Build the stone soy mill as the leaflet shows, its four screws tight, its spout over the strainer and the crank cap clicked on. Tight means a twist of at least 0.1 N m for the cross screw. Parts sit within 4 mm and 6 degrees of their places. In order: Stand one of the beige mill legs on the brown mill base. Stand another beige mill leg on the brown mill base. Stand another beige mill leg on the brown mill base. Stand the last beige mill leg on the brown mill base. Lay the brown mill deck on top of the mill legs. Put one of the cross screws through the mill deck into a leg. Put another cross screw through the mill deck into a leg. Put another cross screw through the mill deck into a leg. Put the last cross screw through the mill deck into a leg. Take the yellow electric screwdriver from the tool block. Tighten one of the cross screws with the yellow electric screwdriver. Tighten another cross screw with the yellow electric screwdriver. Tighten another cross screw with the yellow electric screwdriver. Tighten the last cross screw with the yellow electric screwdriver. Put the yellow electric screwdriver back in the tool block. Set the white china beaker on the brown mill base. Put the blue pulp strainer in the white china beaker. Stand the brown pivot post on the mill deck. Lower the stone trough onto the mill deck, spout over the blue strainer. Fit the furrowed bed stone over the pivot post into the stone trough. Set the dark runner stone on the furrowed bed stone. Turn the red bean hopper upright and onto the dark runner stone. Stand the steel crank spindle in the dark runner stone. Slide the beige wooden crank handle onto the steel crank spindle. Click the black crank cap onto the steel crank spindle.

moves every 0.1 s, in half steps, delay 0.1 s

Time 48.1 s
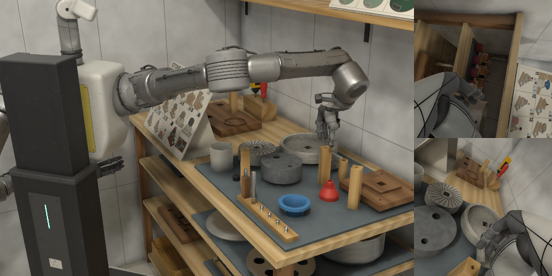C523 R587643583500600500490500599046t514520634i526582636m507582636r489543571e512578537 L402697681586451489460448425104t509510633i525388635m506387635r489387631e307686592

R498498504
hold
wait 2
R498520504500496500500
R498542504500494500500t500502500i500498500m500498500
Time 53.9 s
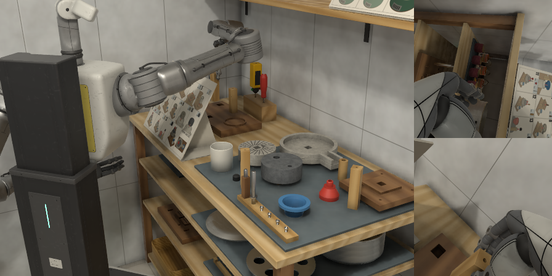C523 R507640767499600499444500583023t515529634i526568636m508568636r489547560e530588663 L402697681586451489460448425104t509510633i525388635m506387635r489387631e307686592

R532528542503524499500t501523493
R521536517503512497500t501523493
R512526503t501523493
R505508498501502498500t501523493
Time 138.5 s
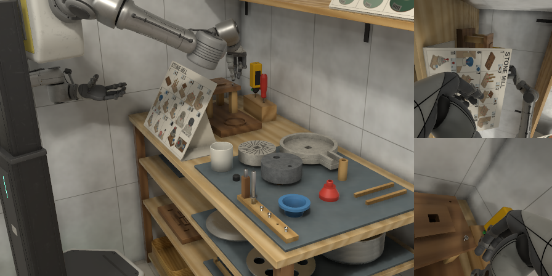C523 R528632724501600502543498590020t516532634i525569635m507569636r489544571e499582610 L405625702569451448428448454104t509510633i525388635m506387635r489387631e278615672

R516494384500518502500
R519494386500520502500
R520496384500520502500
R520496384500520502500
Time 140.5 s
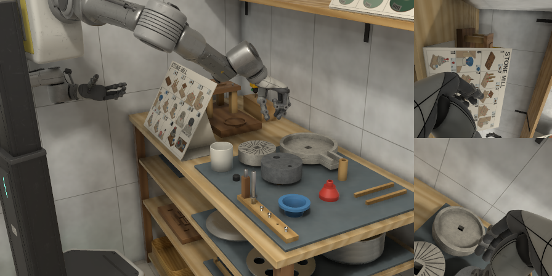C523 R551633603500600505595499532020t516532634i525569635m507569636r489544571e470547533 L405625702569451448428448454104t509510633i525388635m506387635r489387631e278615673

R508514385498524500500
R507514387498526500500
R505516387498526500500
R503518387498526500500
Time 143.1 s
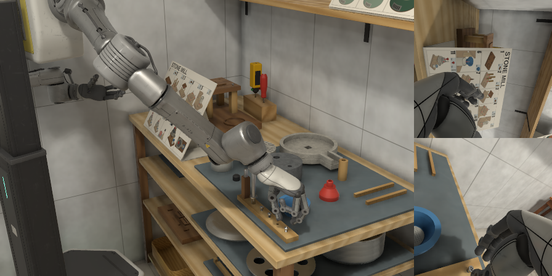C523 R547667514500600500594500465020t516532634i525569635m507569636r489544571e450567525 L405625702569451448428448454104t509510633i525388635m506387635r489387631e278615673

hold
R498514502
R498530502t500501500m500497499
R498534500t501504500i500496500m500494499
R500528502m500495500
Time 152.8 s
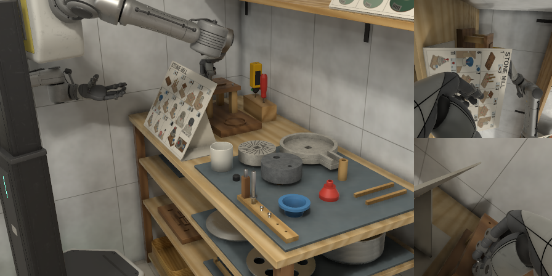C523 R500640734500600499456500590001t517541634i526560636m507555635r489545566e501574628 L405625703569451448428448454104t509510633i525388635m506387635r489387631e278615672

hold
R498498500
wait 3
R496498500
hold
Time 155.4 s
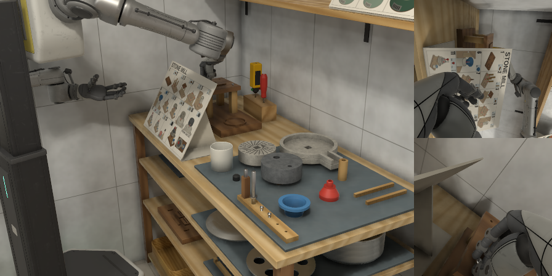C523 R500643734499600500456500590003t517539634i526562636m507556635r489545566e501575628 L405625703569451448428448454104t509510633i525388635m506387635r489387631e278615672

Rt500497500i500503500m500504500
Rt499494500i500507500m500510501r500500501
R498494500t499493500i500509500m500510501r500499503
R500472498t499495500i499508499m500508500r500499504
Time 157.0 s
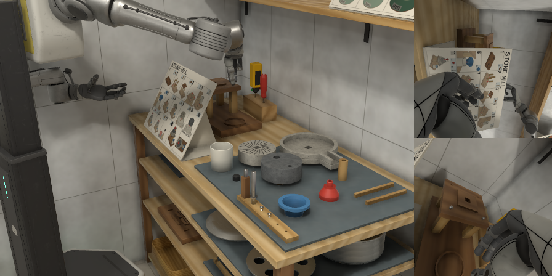C523 R525628696508600504511495599020t516533634i525569636m507569635r489544571e501567584 L405625702569451448428448454104t509510633i525388635m506387635r489387631e278615672

R546504402504538498500
R544504400506538498500
R544504398506538498500
R540506398504538498500
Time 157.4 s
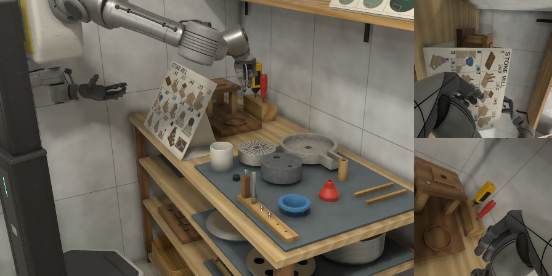C523 R536628673510599506541490591020t516533634i525569636m507569635r489544571e492566563 L406625702569451448428448454104t509510633i525388635m506387635r489387631e278615672

R538508399504538500500
R538508397504538500500
R535510395504538500500
R531510395504538500500
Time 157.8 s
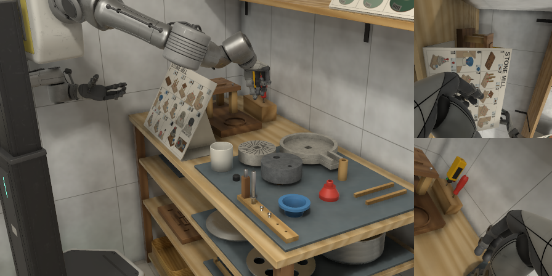C523 R544629654512599506561488578020t516533634i525569636m507569635r489544571e485565553 L406625702569451448428448454104t509510633i525388635m506387635r489387631e278615672

R529510393504538500500e458492451
R527512393504538500500
R525512394504538500500
R523514392504538502500
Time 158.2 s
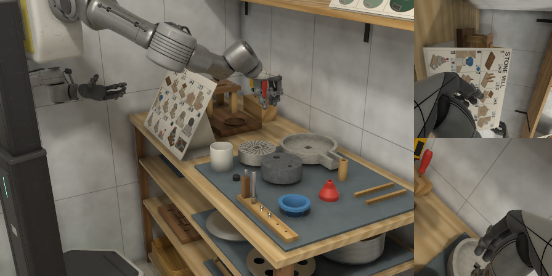C523 R551632632513599507580485558020t516533634i525569636m507569635r489544571e476564543 L405625702569451448428448454104t509510633i525388635m506387635r489387631e278615673

R521514390504538502500
R517516390504538502500
R513516391504538504500
R509518389502538504500e464500473
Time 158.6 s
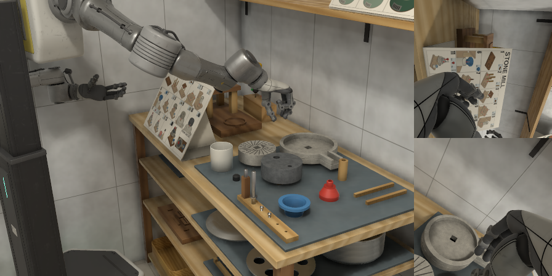C523 R556635607513599507594485531020t516533634i525569636m507569635r489544571e465564533 L405625702569451448428448454104t509510633i525388635m506387635r489387631e278615673

R507518389502538504500
R503518391502538504500
R497520392500538506500
R491522392500538506500
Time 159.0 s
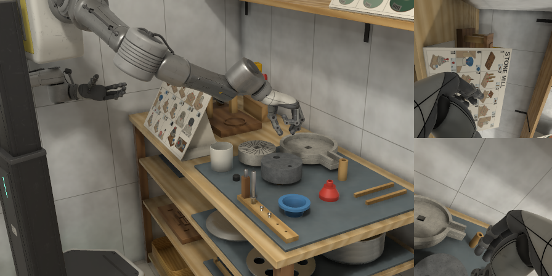C523 R558639584512599507599488504020t516533634i525569636m507569635r489544571e458564528 L405625702569451448428448454104t509510633i525388635m506387635r489387631e278615673

R487524393500538506500
R483526393500538506500
R477530396499538506500e469508487
R469534398499536508500e473506488
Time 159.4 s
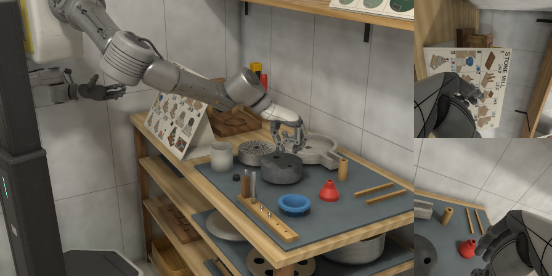C523 R556643564509599505598492480020t516533634i525569636m507569635r489544571e452566526 L405625702569451448428448454104t509510633i525388635m506387635r489387631e278615673

R462538403499536508500e469510489
R454542409497534508500
R449548418495532508500
R448558434495526508500
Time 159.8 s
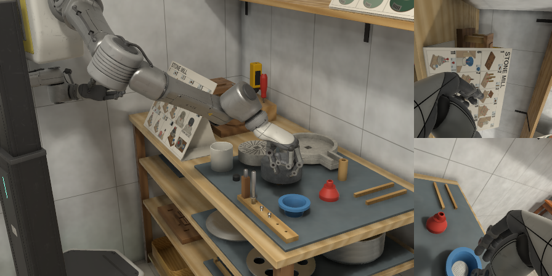C523 R547653541504600503588498453020t516533634i525569636m507569635r489544571e444569523 L405625702569451448428448454104t509510633i525388635m506387635r489387631e278615673

R456562453497520506500
R470558474496512504500
R485546491
R494526500
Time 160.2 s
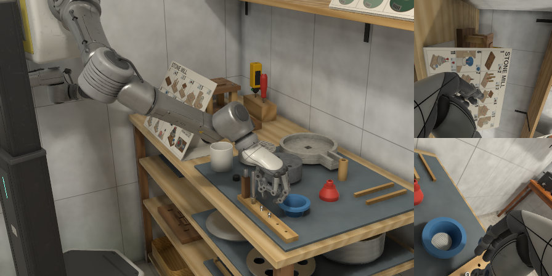C523 R539664532500600501582500443020t516533634i525569636m507568635r489544571e440575524 L405625702569451448428448454104t509510633i525388635m506387635r489387631e278615673

R496508502500500500500
hold
hold
hold
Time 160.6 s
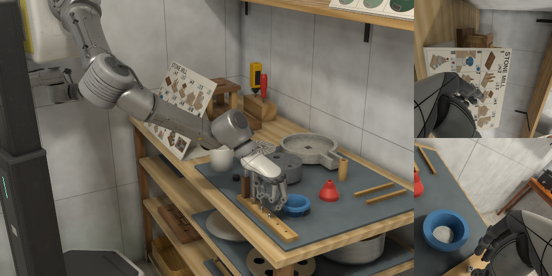C523 R539667532500600500582500443020t516533634i525569636m507568635r489544571e440578525 L405625702569451448428448454104t509510633i525388635m506387635r489387631e278615673

hold
R500498502
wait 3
R498512502e506506505
R498528502t500502500i500498500m500498500
R498534502t501505500i500495500m500495500
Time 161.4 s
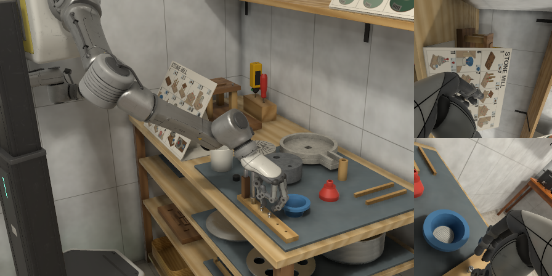C523 R539668532500600500582500443020t516533634i525569636m507568635r489544571e440579525 L405625702569451448428448454104t509510633i525388635m506387635r489387631e278615673

R498528502i500495500
R500516504t501505500i500494500m500495500
R498506500t501504500i500494500m500495500
Rt501504500i500494500m500495500
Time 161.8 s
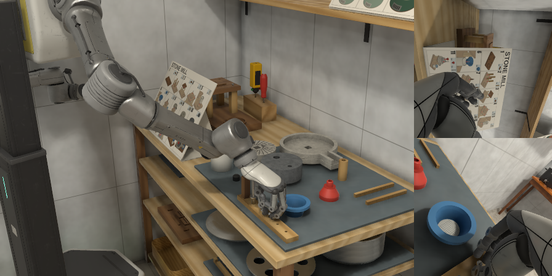C523 R539675532500600500582500443010t516538634i526564636m507563635r489544571e441583528 L405625702570451448428448454104t509510633i525388635m506387635r489387631e278615673

Rt501505500i500494500m500495500
Rt500501499i500498499m500499499
Rt500504499i499498499m500499499r500500499
Rr500500497
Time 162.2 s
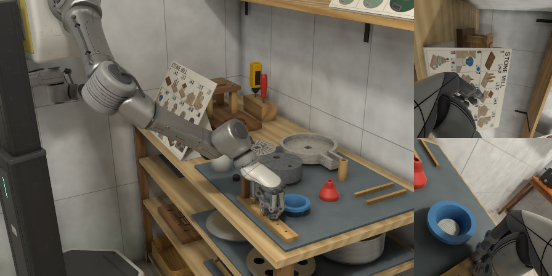C523 R539675532500600500582500443003t517540635i526559636m507559636r489544571e441583528 L405625702569451448428448454104t509510633i525388635m506387635r489387631e278615673

Rt500504499
Rr500500497
hold
R500496502
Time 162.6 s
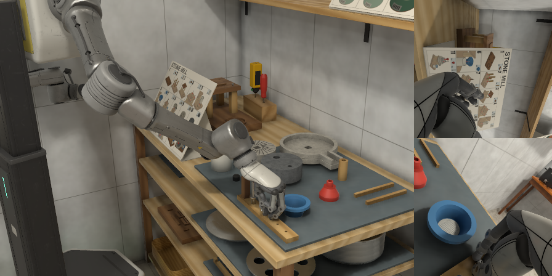C523 R539675532500600500582500443003t517540635i525559636m507560635r489544568e441583528 L405625702569451448428448454104t509510633i525388635m506387635r489387631e278615673

R502472506
R507446511498498500500
R521428532498494500500
R537426557500488500500e536452493
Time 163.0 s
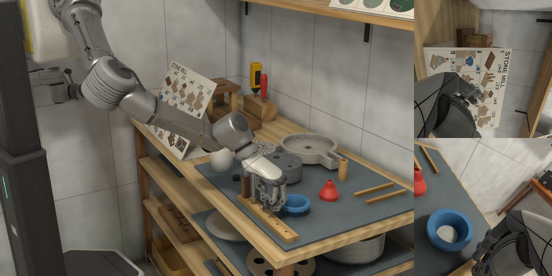C523 R541666535500600500583499444003t517540634i525559636m507560635r489544567e442578526 L405625702569451448428448454104t509510633i525388635m506387635r489387631e278615673

R547432578500482500500e552456504
R549440588500478502500e553466512
R548448594500474502500e554476518
R544452599502472500500e550482520
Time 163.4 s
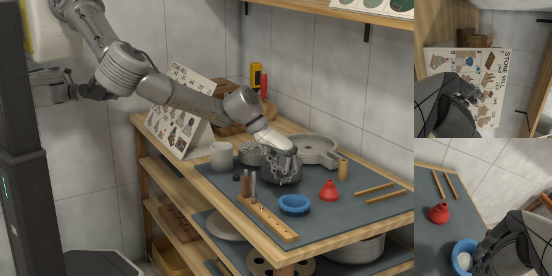C523 R551653552500600499591500458003t517540634i525559636m507560635r489544567e453571528 L405625702570451448428448454104t509510633i525388635m506387635r489387631e278615673

R539456601502470500500e548484522
R535458603500468500500e550486526
R527464608500466500500
R523466610502466500500
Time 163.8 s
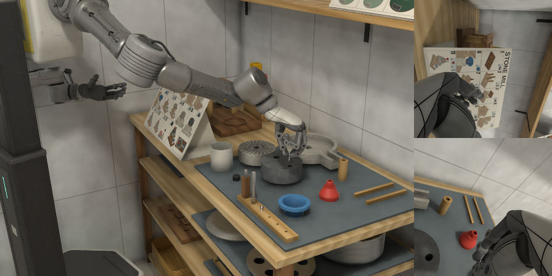C523 R558646571500600499597500476003t517540634i525559636m507560635r489544567e460568531 L405625702570451448428448454104t509510633i525388635m506387635r489387631e278615673

R515470611502464500500
R509472612502462500500
R501476610502460500500
R497478609502460500500
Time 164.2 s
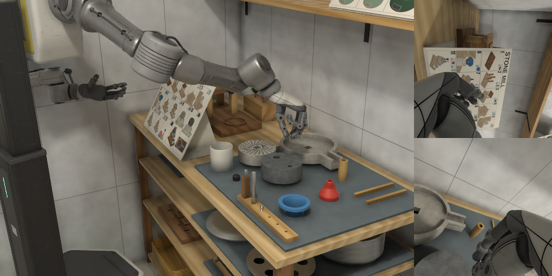C523 R561640597500600500600500506003t517540634i525559636m507560635r489544567e471568539 L406625702570451448428448454104t509510633i525388635m506387635r489387631e278615672

R489480607502460500500
R483482606502460500500
R478484602500460500500e531496530
R474488600500460500500
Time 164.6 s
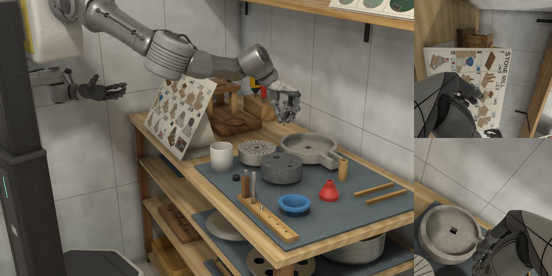C523 R559637619500600499594500535003t517540634i525559636m507560635r489544567e477568545 L406625702570451448428448454104t509510633i525388635m506387635r489387631e278615672

R470488599502460500500
R464490597502460500500
R462490596502460500500
R458492594502460502500
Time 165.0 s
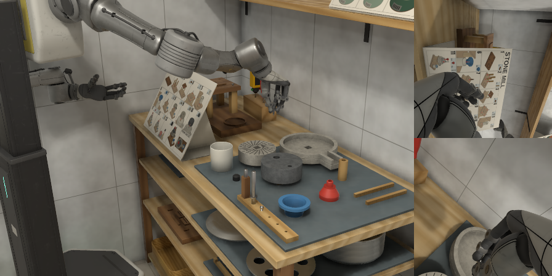C523 R553636637501600499582500558003t517540634i525559636m507560635r489544567e482569551 L406625702570451448428448454104t509510633i525388635m506387635r489387631e278615672

R454492594502460502500
R452492594500460500500
R450492595500460500500
R448492593502462500500
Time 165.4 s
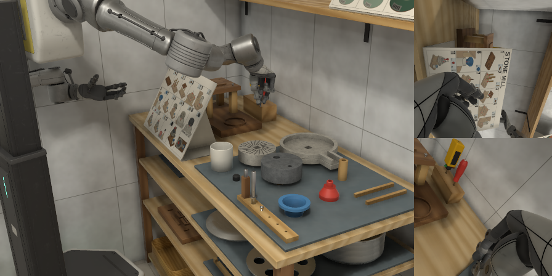C523 R543634660500600499559500581003t517540634i525559636m507560635r489544567e489571562 L406625702570451448428448454104t509510633i525388635m506387635r489387631e278615672

R446494593502462502500
R444494593500460502500
R442492593500460500500t499503498i500499499r500501499
R440492593502460500500t499503498
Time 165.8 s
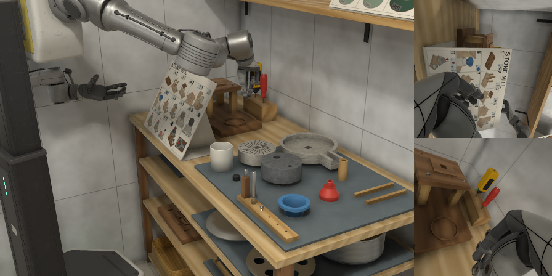C523 R532634680500600499533501594003t517540634i525559636m507560635r489544567e494574574 L406625702570451448428448454104t509510633i525388635m506387635r489387631e278615672

R438492594502460500500t499503499
R438494596500460500500t499503500
R436494596500462502500t499503500
R436492598500462502500t499503499
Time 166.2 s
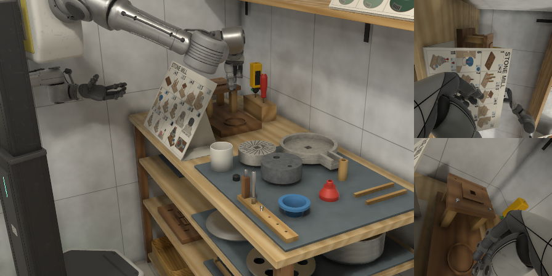C523 R521633697500600499508501600003t517540634i526559635m507560635r489545566e498576585 L406625702570451448428448454104t509510633i525388635m506387635r489387631e278615672

R436492598500462500500t499503499
R436492598502460500500t499503499
R438492597502460500500t499503499
R440492599500462500500t499503499
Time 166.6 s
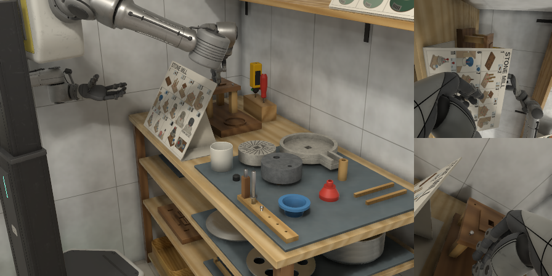C523 R506632720500600500476500597003t517540634i526559635m507560635r489545566e501577610 L406625702570451448428448454104t509510633i525388635m506387635r489387631e278615672

R440492601500464500500t499503499
R440492601502464500500t499503499
R442494601502464500500t499503499
R448498601500466500500t499503499
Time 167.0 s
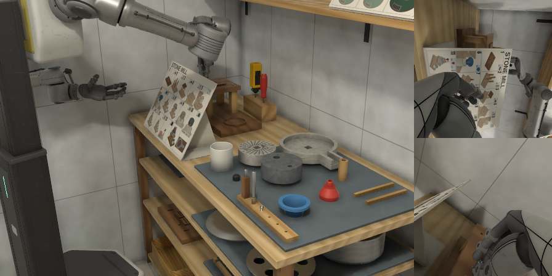C523 R494631742500600500451500587003t517540634i526559635m507560635r489545566e499576635 L405625703570451448428448454104t509510633i525388635m506387635r489387631e278615672

R454506596500468500500t499503499
R461516588502472500500t499503499
R475526560502482498500t499503499
R489532531500490498500t499503499
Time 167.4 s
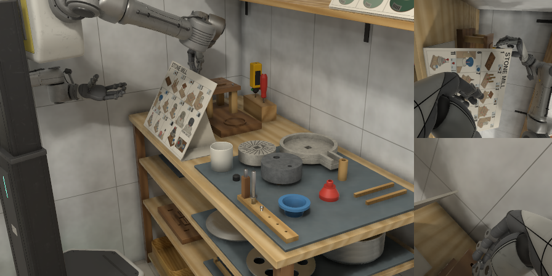C523 R487634759499600500435500576003t517540634i526559635m507560635r489545566e492575654 L405625703570450448428448454104t509510633i525388635m506387635r489387631e278615672

R497522508t499503499m499498499
Rt499503499
Rt499503499
Rt499503499
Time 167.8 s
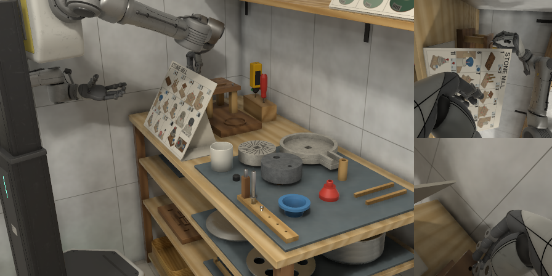C523 R486638761500600499433500575003t517540634i526559635m506560635r489545566e487576661 L405625703569450448428448454104t509510633i525388635m506387635r489387631e278615672

Rt499503499
Rt499503500
R500498496502500500500t499503500
Rt499503499
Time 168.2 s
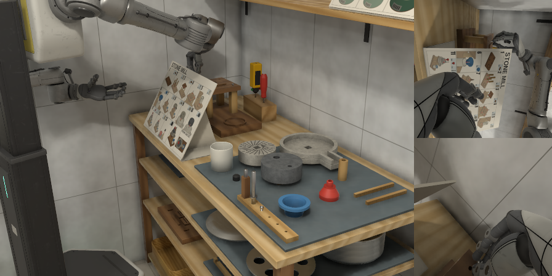C523 R486638761500600499433500575003t517540634i526559635m506560635r489545566e488576660 L405625703569450448428448454104t509510633i525388635m506387635r489387631e278615672

Rt499503499
Rt498503499
Rt498503499
Rt498503499
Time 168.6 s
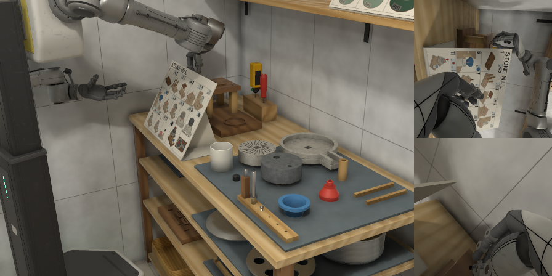C523 R487638761500600500433500575003t517540634i526559635m506560635r489545566e488576660 L405625703569450448428448454104t509510633i525388635m506387635r489387631e278615672

R498500498t498503499
R496504496t498503499
R496506496t498503499
R498506496t498503499
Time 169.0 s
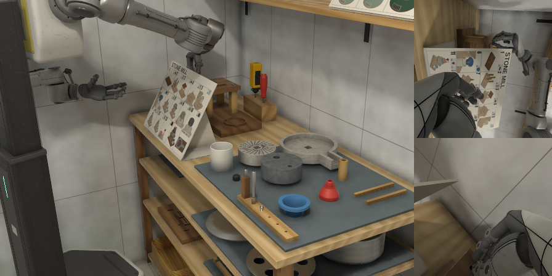C523 R486639761500600500433500575003t517540634i526559635m506560635r489545566e488576660 L405625703569450448428448454104t509510633i525388635m506387635r489387631e278615672

R498504498t498503499
Rt498503499
Rt498503499
Rt498503499
Rt498503499
R500500498t498503499
R500502498t498503499
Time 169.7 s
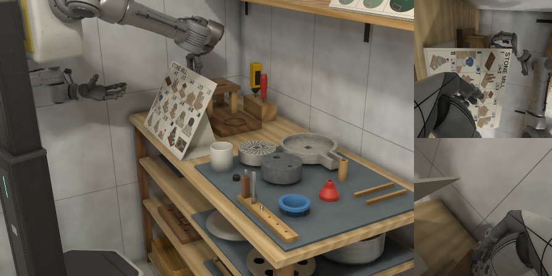C523 R486640761500600500433500575003t517540634i526559635m506560635r489545566e487577660 L405625703569450448428448454104t509510633i525388635m506387635r489387631e278615672

R500504496t498503499e500498504
R500504496t498503499e500498504
R500502498t498503499e498498504
Rt498503499
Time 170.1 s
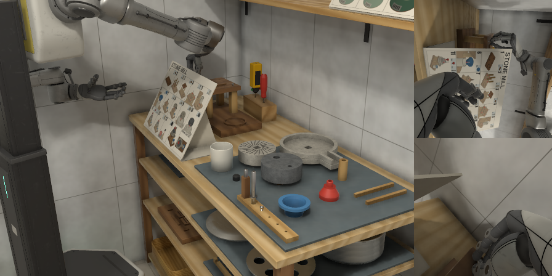C523 R486641761500600500433500575003t517540634i526559635m506560635r489545566e487577660 L405625703569450448428448454104t509510633i525388635m506387635r489387631e278615672

Rt498503499
Rt498503499
Rt498503499
R498500496t498503499
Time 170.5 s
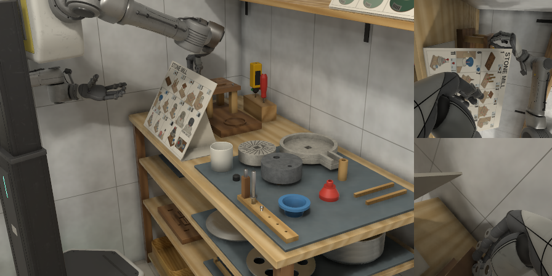C523 R486641761500600500433500575003t517540634i526559635m506560635r489545566e487577660 L405625703569450448428448454104t509510633i525388635m506387635r489387631e278615672

R498504496t498503499
R500506496t499501500i500499500m500499500
R500506498t500499500i500499500m500499500
R498504498i500501500m500501500
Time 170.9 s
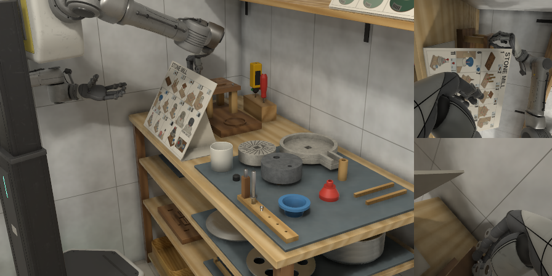C523 R486642761500600500433500575003t517540634i526560635m506560635r489545566e487577660 L405625703569450448428448454104t509510633i525388635m506387635r489387631e278615672

R498502498
Rt500499500i500502500m500502500
Ri500502500m500502500
Rt499494500i500505500m500505500
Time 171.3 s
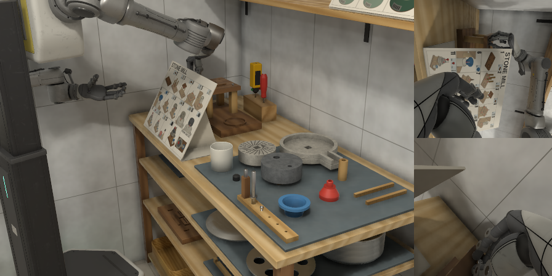C523 R486643761500600500434500575005t517539634i526561635m506561635r489545566e487578660 L405625703569450448428448454104t509510633i525388635m506387635r489387631e278615672

Rt499492500i500507500m500507500r500499503
R500484496t499491500r500499504
R501462494500502500500t499493500r500499504
R514452477500508498500t500499500
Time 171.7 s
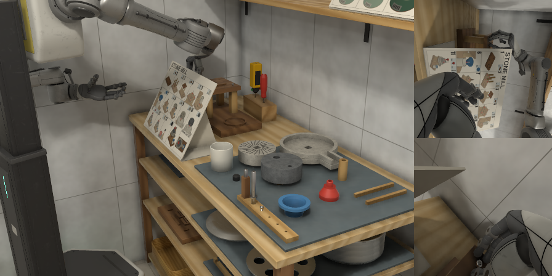C523 R486642761500600500433500575019t516532634i526567635m506567635r489544568e487577660 L405625703569450448428448454104t509510633i525388635m506387635r489387631e278615672

R536462451502516496500t500502500r500500501
R552478423504524496500r500500501
R559486409504528496500t500502500e545502390
R560488401504530496500
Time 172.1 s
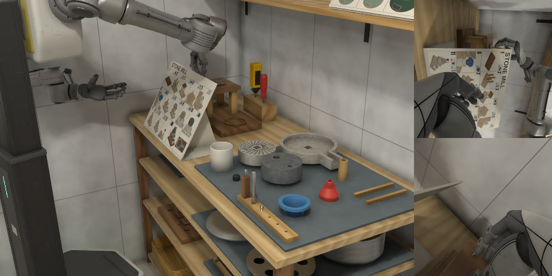C523 R493635752503600501442501581021t515531634i526568635m506568635r489544571e495576647 L405625703569450448428448454104t509510633i525388635m506387635r489387631e278615672

R558490399504530496500
R554490399504530496500
R552490397502530496500
R550490398502530496500
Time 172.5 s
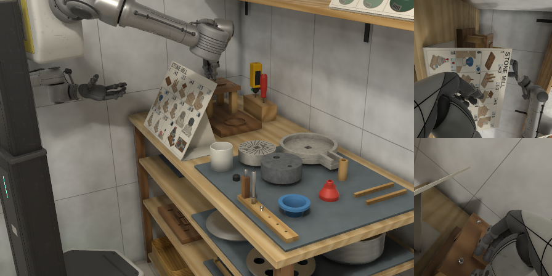C523 R506632731507600503461500592020t516532634i526568635m506568635r489543571e501576621 L405625702569451448428448454104t509510633i525388635m506387635r489387631e278615672

R548490396504530498500
R546490396504530498500
R545490394504530498500
R543490394504530498500
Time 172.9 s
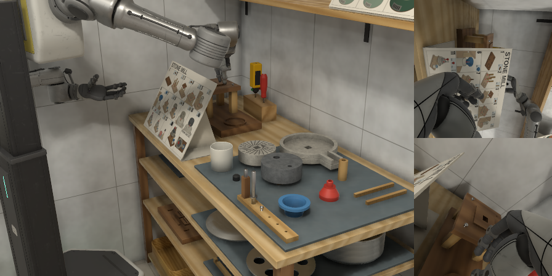C523 R516630710510599504482498598020t516532634i526568635m506568635r489543571e501575598 L405625702569451448428448454104t509510633i525388635m506387635r489387631e278615672

R541490392504530498500
R539490392502530498500
R537490393502528500500
R535490393504528500500
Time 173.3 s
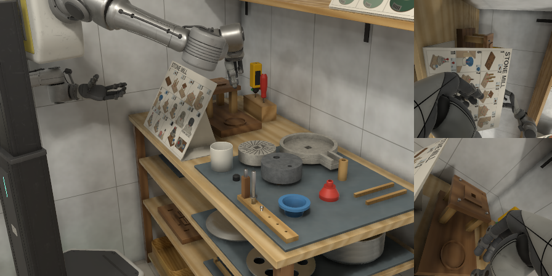C523 R525628687513599504504495600020t516532634i526568635m506568635r489543571e496571576 L405625702569451448428448454104t509510633i525388635m506387635r489387631e278615672

R533490393504530500500
R531490391504530500500
R531490391504530500500
R529492391504530500500
